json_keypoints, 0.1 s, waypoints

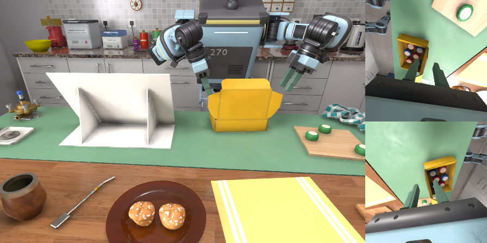R 615 -129 189, -10 35 -93, -99 -10 7, 36. L 584 165 198, -2 -35 -94, 99 11 -7, 36. Base. Camera 1402 -170 442, -89 -6 -44, -7 100 0
{"right": {"points": [627.1, -170.3, 300.6, 642.7, -126.0, 186.6, 587.0, -131.8, 190.6]}, "left": {"points": [586.7, 207.4, 310.2, 611.5, 168.1, 196.1, 556.2, 161.9, 199.9]}, "base": [0.0, 0.0, 0.000]}

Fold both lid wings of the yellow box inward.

{"right": {"points": [621.5, -162.1, 275.2, 639.4, -116.0, 162.3, 583.7, -122.4, 164.9]}, "left": {"points": [586.8, 196.8, 280.7, 612.1, 157.8, 166.6, 556.8, 151.6, 170.1]}, "base": [-0.5, 0.0, 0.000]}
